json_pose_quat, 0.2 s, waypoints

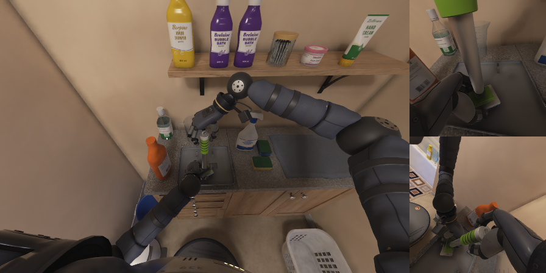R 459 61 1141, 1 1 -100, -34 94 1, 38, tips 15 20 124, 23 73 125, 6 74 125, -10 40 66, -22 39 59. L 457 67 898, 27 -37 -89, -81 -59 0, 49, tips 15 -14 124, 21 -78 125, 4 -78 126, -12 -77 122, -28 -89 109. Base. Head 8 47. Camera 129 11 1523, 67 10 -74, 14 -99 0
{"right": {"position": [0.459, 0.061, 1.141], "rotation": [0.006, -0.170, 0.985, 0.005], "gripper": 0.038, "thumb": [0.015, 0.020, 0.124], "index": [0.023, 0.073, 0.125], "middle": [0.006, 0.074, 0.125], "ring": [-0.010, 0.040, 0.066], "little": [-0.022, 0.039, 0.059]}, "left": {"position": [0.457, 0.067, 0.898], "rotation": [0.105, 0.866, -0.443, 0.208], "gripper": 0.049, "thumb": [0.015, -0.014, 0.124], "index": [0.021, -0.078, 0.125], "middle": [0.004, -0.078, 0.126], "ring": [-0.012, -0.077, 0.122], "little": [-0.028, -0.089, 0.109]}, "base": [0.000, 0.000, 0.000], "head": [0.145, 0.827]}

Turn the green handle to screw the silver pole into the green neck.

{"right": {"position": [0.459, 0.062, 1.141], "rotation": [0.005, -0.326, 0.945, 0.006], "gripper": 0.039, "index": [0.024, 0.073, 0.125]}, "left": {"position": [0.457, 0.068, 0.897], "rotation": [0.106, 0.865, -0.443, 0.210], "gripper": 0.034, "thumb": [0.017, -0.050, 0.115], "index": [0.020, -0.057, 0.120], "middle": [0.005, -0.065, 0.122], "ring": [-0.012, -0.073, 0.121]}}
